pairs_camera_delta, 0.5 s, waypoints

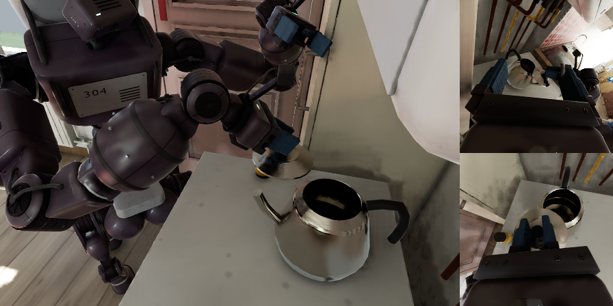R 101 -24 533, 81 37 46, 16 61 -78, 22. L 167 -243 630, 34 67 -66, -84 -11 -54, 94. Camera 1414, 0 -78 -62

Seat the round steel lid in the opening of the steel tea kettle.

R: position x=+85 y=+42 z=-32 rotation rx=+0.0 ry=+6.6 rz=+4.8 grip=-22 | L: position x=+0 y=+0 z=+0 rotation rx=+0.0 ry=+0.0 rz=+0.0
